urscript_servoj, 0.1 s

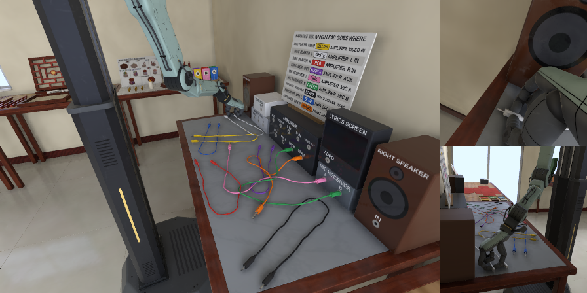R joints -42 14 61 -27 -41 70, 551 378 797, 4 30 -95, 99 -12 0, 0, tips 23 42 128, 25 65 130, 8 54 76, -14 51 68. Torso joints 803. Base. Camera 15 -816 1310, 29 82 -49, 93 -37 -6
servoj([-0.7357, 0.2488, 1.0626, -0.4734, -0.7188, 1.2223])
rq_move(255)
set_thumb([0.023, 0.042, 0.128])
set_index([0.025, 0.065, 0.130])
set_middle([0.008, 0.054, 0.076])
set_ring([-0.014, 0.051, 0.068])
set_torso([0.803])
set_base([0.000, 0.000, 0.0000])

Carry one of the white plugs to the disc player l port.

servoj([-0.7384, 0.2328, 1.1185, -0.4576, -0.7620, 1.2023])
set_thumb([0.025, 0.061, 0.118])
set_index([0.028, 0.049, 0.119])
set_base([0.000, 0.000, -0.0004])
